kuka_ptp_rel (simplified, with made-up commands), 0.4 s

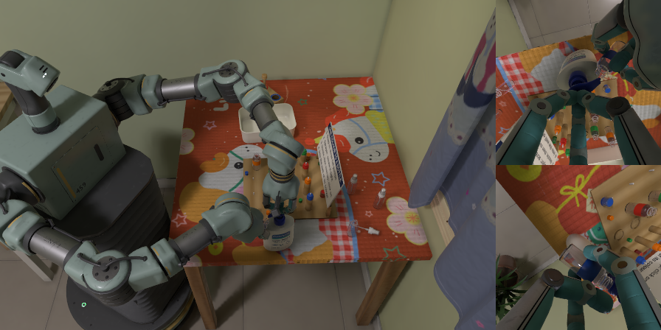R joints 92 5 -88 71 -104 84 158, 555 117 132, 1 40 -92, 47 81 35, 28, tips 0 28 102, 19 5 151, -18 4 150. L joints 108 25 -105 69 -108 109 -125, 600 178 195, 0 0 -100, -68 -74 0, 0, tips 0 5 146, 4 -4 147, -6 -3 146. Torso joints 253. Base. Camera 836 -369 1102, -33 54 -77, 87 48 -3

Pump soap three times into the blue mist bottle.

R: PTP_REL {A1 0.06, A2 0.24, A3 0.02, A4 0.28, A5 0.02, A6 0.05, A7 0.03}
R: GRIP(13.9)
L: SET_thumb({thumb_x 0.0, thumb_y 23.5, thumb_z 14.8})
L: SET_index({index_x 26.2, index_y -16.2, index_z 25.0})
L: SET_middle({middle_x -26.5, middle_y -16.2, middle_z 23.1})
